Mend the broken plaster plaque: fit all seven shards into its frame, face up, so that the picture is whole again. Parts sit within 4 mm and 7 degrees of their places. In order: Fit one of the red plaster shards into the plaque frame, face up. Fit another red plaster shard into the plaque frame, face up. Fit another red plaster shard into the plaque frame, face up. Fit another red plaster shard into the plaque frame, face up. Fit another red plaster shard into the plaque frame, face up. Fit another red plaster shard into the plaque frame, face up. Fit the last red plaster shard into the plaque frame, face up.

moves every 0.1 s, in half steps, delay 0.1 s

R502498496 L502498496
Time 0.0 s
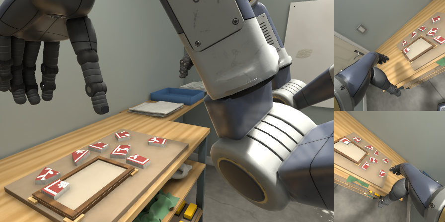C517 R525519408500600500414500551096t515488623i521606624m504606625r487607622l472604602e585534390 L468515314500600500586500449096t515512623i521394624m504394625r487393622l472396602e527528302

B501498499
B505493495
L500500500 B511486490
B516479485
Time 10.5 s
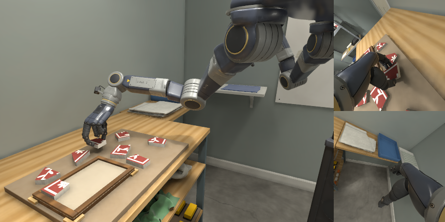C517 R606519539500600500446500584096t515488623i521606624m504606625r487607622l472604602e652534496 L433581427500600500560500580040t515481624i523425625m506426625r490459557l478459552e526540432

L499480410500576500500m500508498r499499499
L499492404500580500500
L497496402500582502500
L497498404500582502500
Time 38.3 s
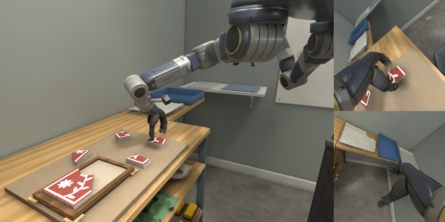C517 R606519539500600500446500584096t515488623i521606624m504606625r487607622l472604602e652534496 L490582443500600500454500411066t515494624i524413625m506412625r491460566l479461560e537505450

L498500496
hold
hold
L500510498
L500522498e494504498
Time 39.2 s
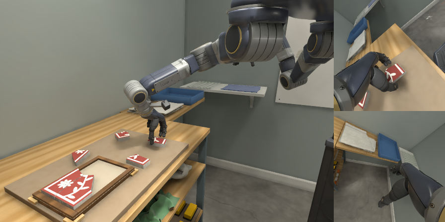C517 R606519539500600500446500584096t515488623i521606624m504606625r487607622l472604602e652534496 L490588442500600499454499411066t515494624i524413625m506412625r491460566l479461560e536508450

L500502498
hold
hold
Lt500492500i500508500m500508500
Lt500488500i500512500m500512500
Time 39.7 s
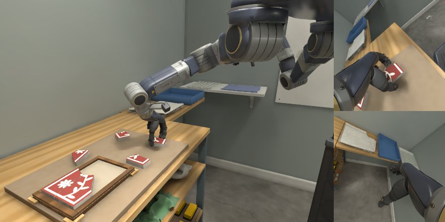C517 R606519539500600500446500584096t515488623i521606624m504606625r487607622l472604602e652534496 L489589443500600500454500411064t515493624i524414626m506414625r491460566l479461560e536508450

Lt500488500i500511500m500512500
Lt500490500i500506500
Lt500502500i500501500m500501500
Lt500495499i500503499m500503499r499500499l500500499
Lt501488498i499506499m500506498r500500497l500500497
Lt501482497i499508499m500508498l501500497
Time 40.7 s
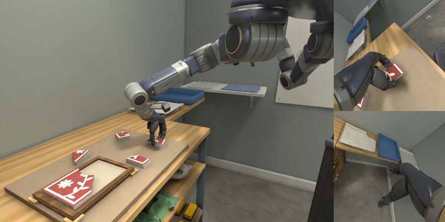C517 R606519539500600500446500584096t515488623i521606624m504606625r487607622l472604602e652534496 L489589443500600500454500411045t515484624i523425625m507423625r490460562l479460556e536508450

Lr500500497l500500498
L500494498
L500482498r500499497l500499498
L496468492500494500500
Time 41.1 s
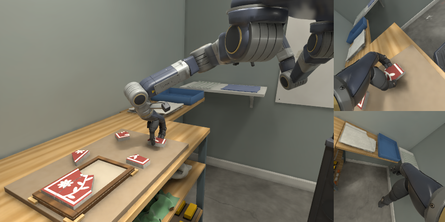C517 R606519539500600500446500584096t515488623i521606624m504606625r487607622l472604602e652534496 L489587443500600500454500411045t515484624i523425625m507423625r491460559l479460553e536508450

L487456484500480500500
L477454471500460500500r499499499l500499499e486462502
L467458459498442502500e484460501
L458472449498428504500e484466499
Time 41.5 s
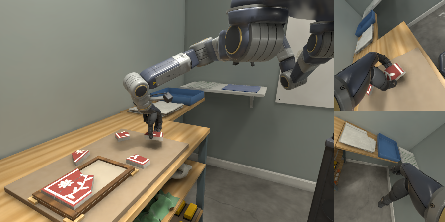C517 R606519539500600500446500584096t515488623i521606624m504606625r487607622l472604602e652534496 L485578437499600499480499402045t515484624i523425625m507423625r490458557l478459552e534500450

L452486445498422504500r500499499l500499499e486478498
L452496443498420504500e486482496
L452500443498420506500e490478498
L454500443498420506500e498480500
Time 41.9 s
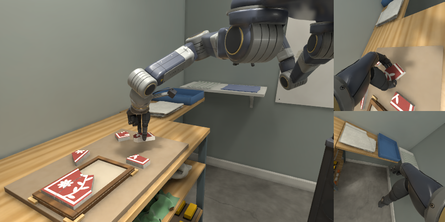C517 R606519539500600500446500584096t515488623i521606624m504606625r487607622l472604602e652534496 L474576425497600497540498408045t515484624i523425625m507423625r490458556l478458551e531495450

L454500443498420506500e504480502
L452500443498420508500e510482504
L452500443500418508500e508482502
L452498445500418508500e506478500
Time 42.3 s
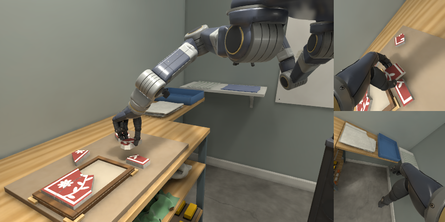C517 R606519539500600500446500584096t515488623i521606624m504606625r487607622l472604602e652534496 L465576414496600495581500442045t515484624i523425625m507423625r490458556l478458551e531492450

L452498445500420508500e498468498
L452500445498420510500e488462492
L452500445500420510500e474454487
L452500445500420510500e455446475
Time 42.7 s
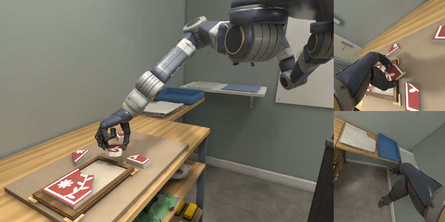C517 R606519539500600500446500584096t515488623i521606624m504606625r487607622l472604602e652534496 L453576401494600492600507507045t515484624i523425625m507423625r490458556l478458551e527483448

L450500446500420512500e437442462
L454500449500424512500e433452456
L461504455502434508500e439468458
L467506465500450508500e451490468
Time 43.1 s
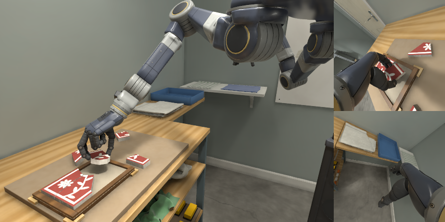C517 R606519539500600500446500584096t515488623i521606624m504606625r487607622l472604602e652534496 L445577391492599490583513555045t515484624i523425625m507424625r490458556l478458551e516475441

L481514479500468504500
L492514488500484502500
hold
L500500498
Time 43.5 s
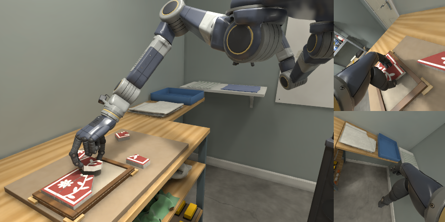C517 R606519539500600500446500584096t515488623i521606624m504606625r487607622l472604602e652534496 L441580387491599488568514572045t515484624i523425625m507423625r490458556l478458551e508475436

hold
hold
L500500500500500502500
L500500500502500504500
L500502500502502504500
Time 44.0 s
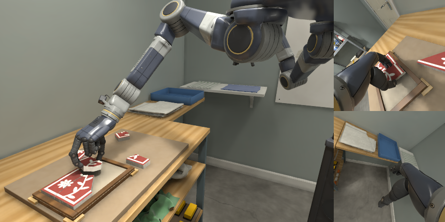C517 R606519539500600500446500584096t515488623i521606624m504606625r487607622l472604602e652534496 L440580387490599489568515571045t515484624i523425625m507424625r490458556l478458551e509476437

L502504498
L502504498
L500504498
L500506498
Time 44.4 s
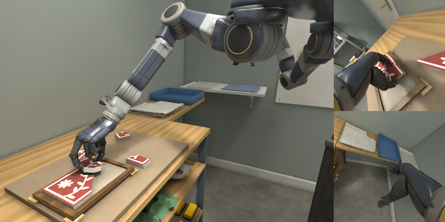C517 R606519539500600500446500584096t515488623i521606624m504606625r487607622l472604602e652534496 L440581387489599489569515571045t515484624i523425625m507424625r490458556l478458551e509477438

L502510498
L502510498
L500508498
L500508498
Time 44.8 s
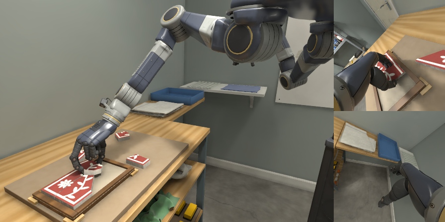C517 R606519539500600500446500584096t515488623i521606624m504606625r487607622l472604602e652534496 L440583387489599489569516571045t515484624i523425625m507424625r490458556l478458551e509480438

L502506498
hold
L500500498
hold
hold
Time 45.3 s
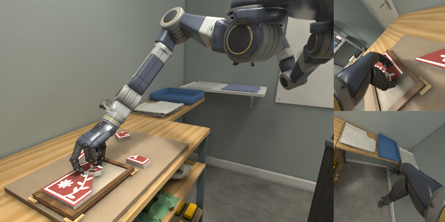C517 R606519539500600500446500584096t515488623i521606624m504606625r487607622l472604602e652534496 L440584387489599489569515571045t515484624i523425626m507423625r490458556l478458551e509481438

hold
Lt500491499i500504499m499505499
Lt499500500i500501500m500501500
Lt500501500i500498500m500498500
Lt500502500i500497500m500497500
Lt500503500i500496500m500496500
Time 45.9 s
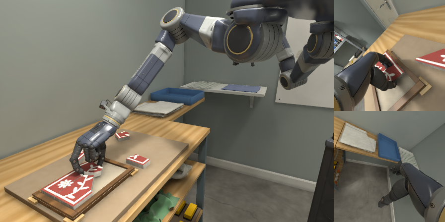C517 R606519539500600500446500584096t515488623i521606624m504606625r487607622l472604602e652534496 L440584387489599489569515571048t515486624i524424626m507423626r490458556l478458551e509481438

Li500497500
Lt500501500i500497500r500500503l500502503
Lr500501504l500501503
Lr500502507l501502506
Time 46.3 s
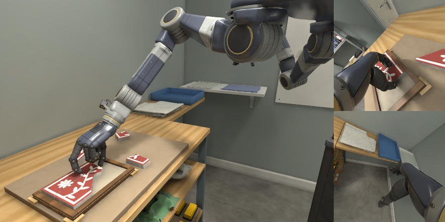C517 R606519539500600500446500584096t515488623i521606624m504606625r487607622l472604602e652534496 L440584387489599489569515571054t515488624i524420625m507419625r490458558l478459552e509481438

Lr500500504l501501503
Lr500500504l500500502
Lr500500502l500500502
Lr500500502
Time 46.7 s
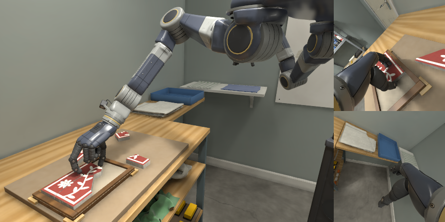C517 R606519539500600500446500584096t515488623i521606624m504606625r487607622l472604602e652534496 L440584387489599489569515571054t515488624i524419625m507419625r490459564l478460557e509481438

L502494500t500508500i500491500m500492500r500500502
L502482500t500510500i500489500m500490500r500501501l500500501
L502470508500506500500r500501501l500500501
L505460522500518496500
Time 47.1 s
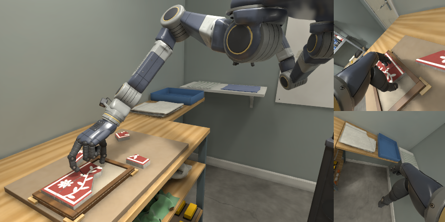C517 R606519539500600500446500584096t515488623i521606624m504606625r487607622l472604602e652534496 L440581387489599489569515571070t514496624i524410626m507411626r490459565l478460558e509479438

L508466548500536494500
L512484572498554492500l501501501
L513496588498566490500
L513500596498572490500
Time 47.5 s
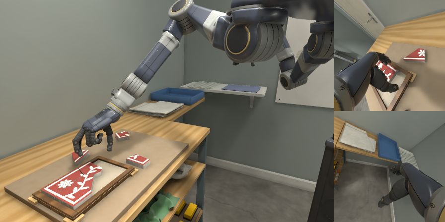C517 R606519539500600500446500584096t515488623i521606624m504606625r487607622l472604602e652534496 L442576402491599492591511539074t515498624i524408625m507409625r490460566l479461560e518473441

L515500600500576490500
L515500600500576490500
L515498598502576492500
L515498600502576492500
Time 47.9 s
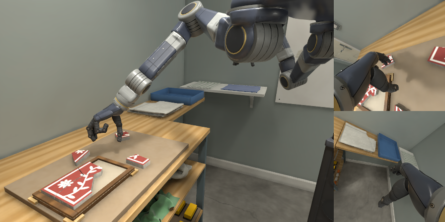C517 R606519539500600500446500584096t515488623i521606624m504606625r487607622l472604602e652534496 L446576425495600495598504482074t515498624i524408625m507409625r490460566l479461560e525476445

L513502600502576492500
L513504600504574494500e506540512
L513512592504570494500e502552512
L513520582504562494500e486542502
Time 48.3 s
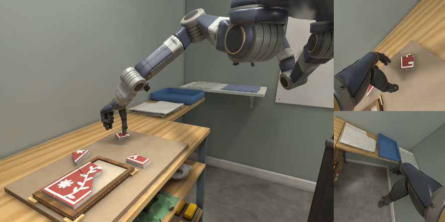C517 R606519539500600500446500584096t515488623i521606624m504606625r487607622l472604602e652534496 L449577445498600498578500437074t515498624i524408625m507409625r490460566l479461560e527480447

L508522560504546496500e474530495
L503520538504530498500e478524495
L503514518504516500500e486516496
hold
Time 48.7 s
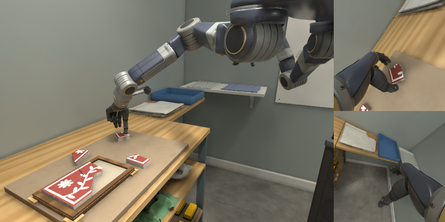C517 R606519539500600500446500584096t515488623i521606624m504606625r487607622l472604602e652534496 L450582457500600500553500415074t515498624i524408625m507409625r490460566l479461560e523488447

hold
L500500498
hold
L500506498
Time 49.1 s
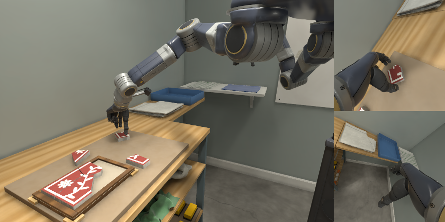C517 R606519539500600500446500584096t515488623i521606624m504606625r487607622l472604602e653534496 L450582457500600500553500415074t515498624i524408625m507409625r490460566l479461560e523488447

L500516498
L500524498
L500526496
L500520498e500532502
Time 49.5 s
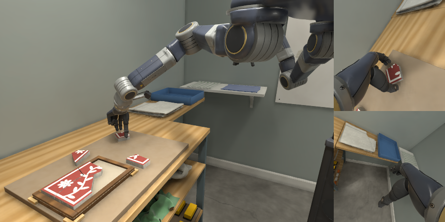C517 R606519539500600500446500584096t515488623i521606624m504606625r487607622l472604602e652534496 L450586457500600500553500415074t515498624i524408625m507409625r490460566l479461560e522490447

L500512498e508530504
L502506498500500500500e504522502
hold
hold
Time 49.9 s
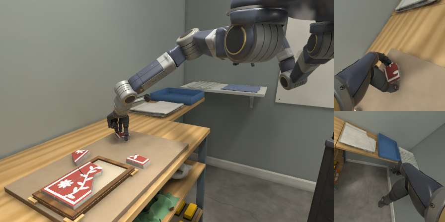C517 R606519539500600500446500584096t515488623i521606624m504606625r487607622l472604602e652534496 L450589457500600500553500415074t515498624i524408625m507409625r490460566l479461560e523496447

hold
Lt500492500i500508500m500508500
Lt500488500i500512500m500512500
Lt500488500i500511500m500512500
Lt500490500m500505500
Lt501500500i500500499m500501500
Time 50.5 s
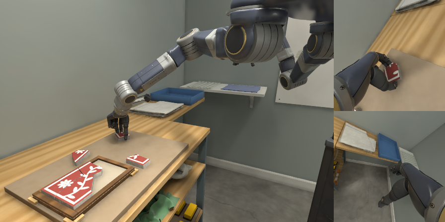C517 R606519539500600500446500584096t515488623i521606624m504606625r487607622l472604602e652534496 L450589457500600500553500415055t515489625i524418625m507419626r490460566l479461560e523496447

Lt501494500i500503500m500503499r500500499l500500499
Lt501487498i499506499m500507498r500500497l500500497
Lt501482498i499509500m500508498l501500497
Lt501483498r500500497
Lt501482498i500510499m499510498r500500497l501499497
hold
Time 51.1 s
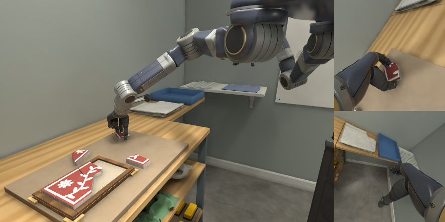C517 R606519539500600500446500584096t515488623i521606624m504606625r487607622l472604602e652534496 L450589457500600500553500415053t515488624i524419626m507420625r490460562l479461556e523496447

Lr500500497l500500498
Lr500500497l500500498
L502492498
L502482498
L502468490500492500500i499509499r500499498l500499498
